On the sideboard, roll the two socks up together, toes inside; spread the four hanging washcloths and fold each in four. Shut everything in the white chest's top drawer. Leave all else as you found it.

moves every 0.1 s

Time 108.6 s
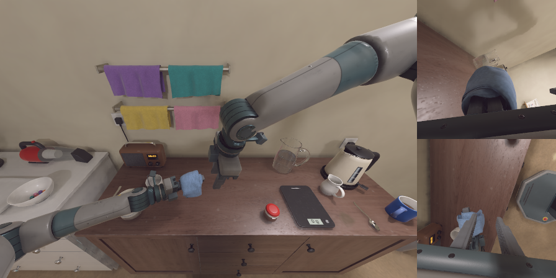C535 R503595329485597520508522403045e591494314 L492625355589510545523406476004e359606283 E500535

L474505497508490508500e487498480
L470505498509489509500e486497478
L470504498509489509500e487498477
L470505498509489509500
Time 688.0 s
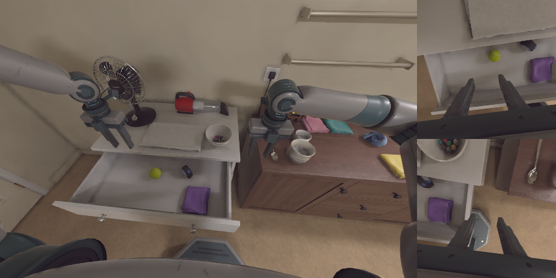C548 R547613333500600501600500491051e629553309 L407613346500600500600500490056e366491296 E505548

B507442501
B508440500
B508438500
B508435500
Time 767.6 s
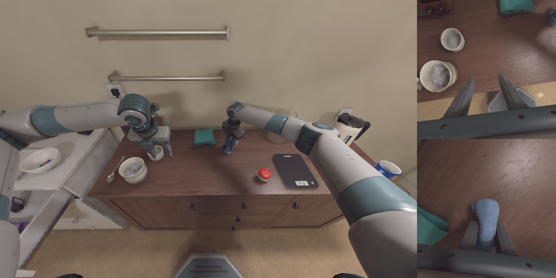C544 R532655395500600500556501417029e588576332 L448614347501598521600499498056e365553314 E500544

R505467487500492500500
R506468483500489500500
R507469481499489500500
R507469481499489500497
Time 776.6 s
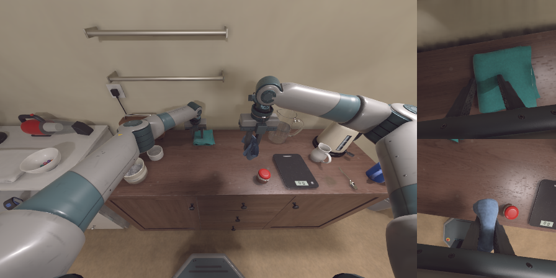C544 R542611350499600500600501500024e620553319 L479662426501597525600500499048e436578337 E500544

hold
L498501499500500500497
hold
L499501498500500501497
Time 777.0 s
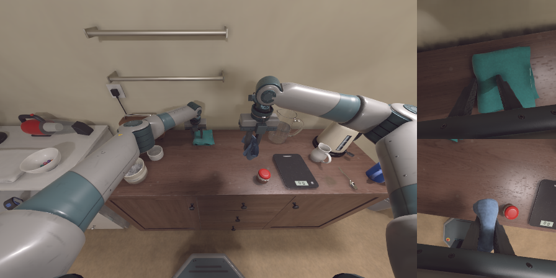C544 R542611351499600500600501500024e620553319 L479662426501597525600499499042e436578337 E500544

hold
L498500498500500501497
L498501498
L498501498500500500497
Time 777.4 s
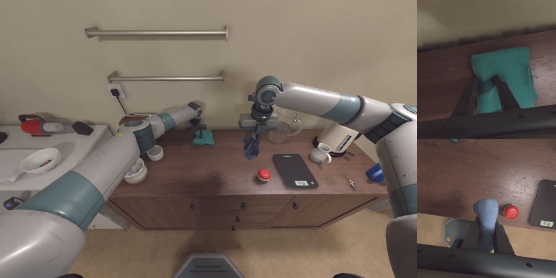C544 R542611351499600500600501500024e620553319 L479662426501597525600500499037e436578337 E500544

hold
L498501498500500500497
hold
L498501498500500501497
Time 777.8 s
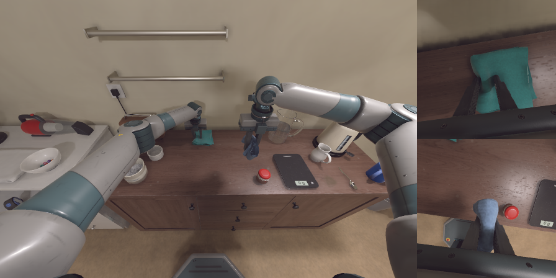C544 R542611351499600500600501500024e620553319 L480662426501597525600499499032e436578337 E500544

hold
L498501498500500500497
L498502498500500500500
L498502498500500500497
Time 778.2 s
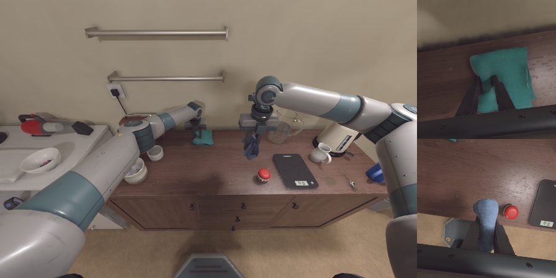C544 R542611351499600500600501500024e620553319 L480662426501597525600499499027e436578337 E500544

L498501498
L498501498500500500497
hold
L498501498500500501497
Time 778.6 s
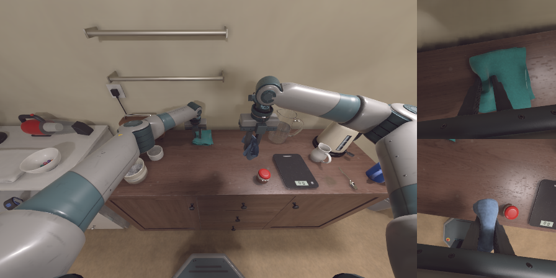C544 R542611351499600500600501500024e620553319 L480662426501597525600499499023e436578337 E500544

hold
L498501498500500501497
hold
L497501498500500500497
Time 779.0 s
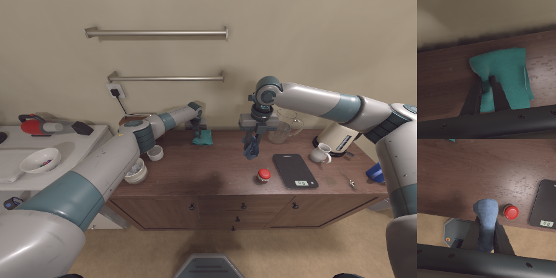C544 R542611351499600500600501500024e620553319 L480662426501597525600500499019e436578337 E500544

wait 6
L498502498
hold
hold
L498501498500500500497
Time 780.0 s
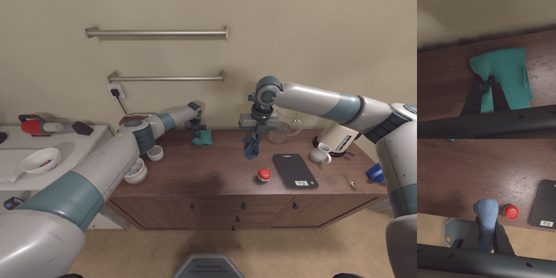C544 R542611351499600500600501500024e620553319 L480662426501597525600499499019e436578337 E500544

L498501498500500500508
L497501499500500501508
hold
hold
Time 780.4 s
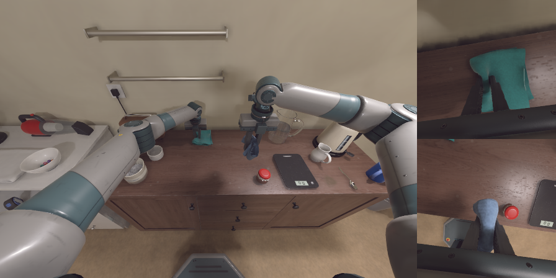C544 R542611351499600500600501500024e620553319 L480662426501597525600500499017e436578337 E500544

L498501498500500500500
hold
hold
R499499499
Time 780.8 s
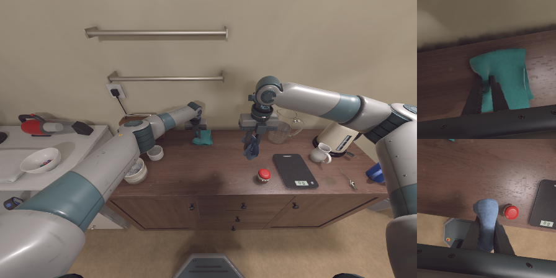C544 R542611351499600500600501500024e620553319 L480662426501597525600499499017e436578337 E500544

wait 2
L498502498500500500504
hold
L498501498500500500504
hold
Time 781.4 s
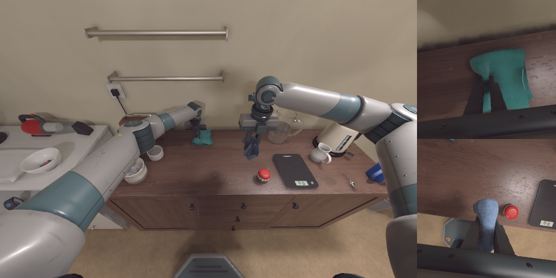C544 R542611351499600500600501500024e620553319 L480662426501597525600499499013e436578337 E500544

L498501498500500501504
hold
hold
hold
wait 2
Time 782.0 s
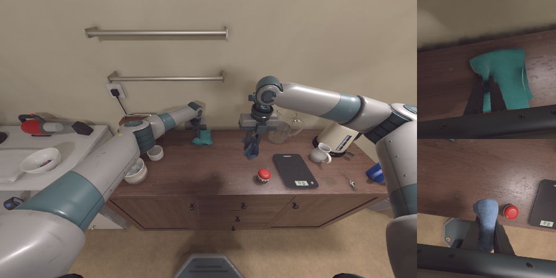C544 R542611351499600500600501500024e620553319 L480662426500597525600500499013e436578337 E500544

L499492498
L499485498
L501474496499499500500
L504465494
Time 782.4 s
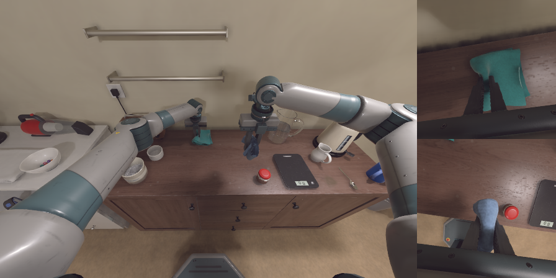C544 R542611350499600500600501500024e621553318 L480656425500597524600500499012e434576338 E500544

L507460491
L508460487
L509461486
L508462484e491480503
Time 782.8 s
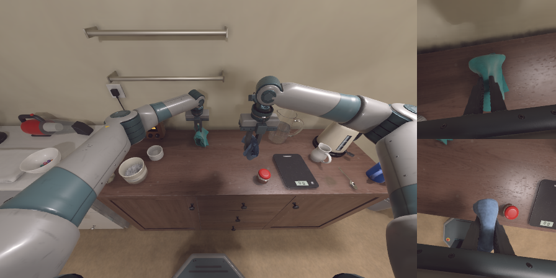C544 R542611350499600500600501500024e621553318 L483642421500597524600500499012e429569339 E500544

L504464481e486480502
L500467476
L495470472
L491472470
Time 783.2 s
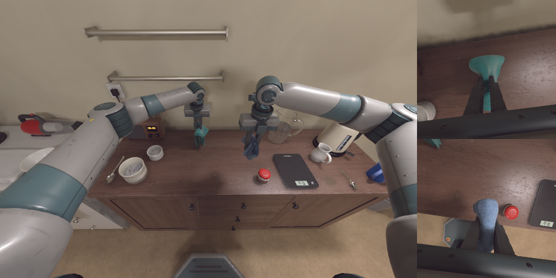C544 R542611350499600500600501500024e620553318 L483631413500597525600500499012e421562339 E500544

L489474468
L488476468
L488476467
L488476468
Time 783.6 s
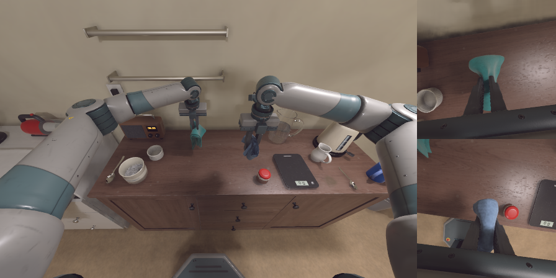C544 R542611350499600500600501500024e621553318 L479622402500597525600500499012e410558337 E500544

L487476467e476486494
L487477467e476486493
L485479466
L484481466
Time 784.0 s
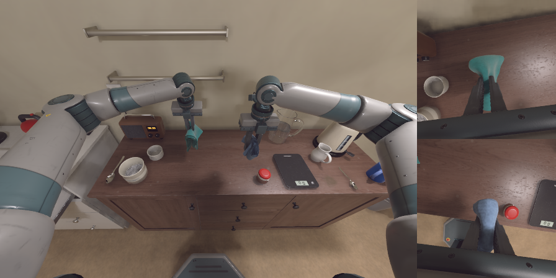C544 R542610350499600500600501500024e621553318 L474614390500597525600500499012e400553335 E500544

L482484466
L481485466
L480486465
L480486465
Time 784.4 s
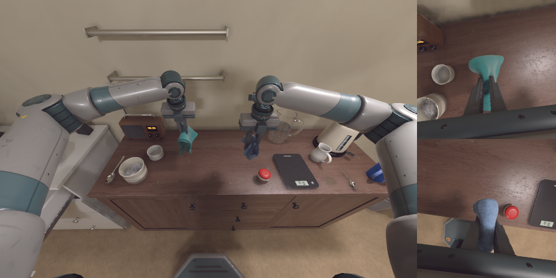C544 R542610351499600500600501500024e621553318 L467609378500597525600500499012e390551331 E500544

L480487465
L481487466
L480487465
L480487465
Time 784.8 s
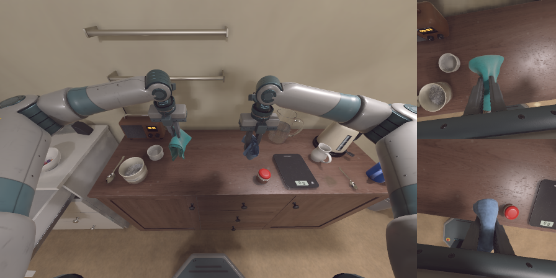C544 R542610351499600500600501500024e621553319 L460604366500597524600500499012e381549326 E500544

L480487466e478492485
L480487466e477492484
L481486465e479490484
L482487466
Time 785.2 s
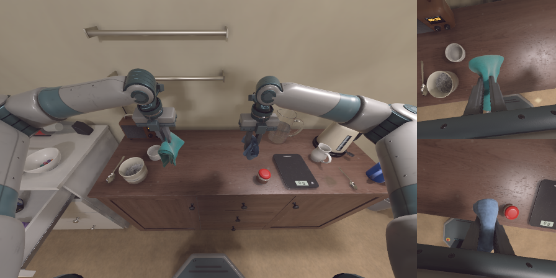C544 R542611351499600500600501500024e621553319 L453600354500597524600500499012e372546320 E500544

L485489472
L488492479
L493495488
hold
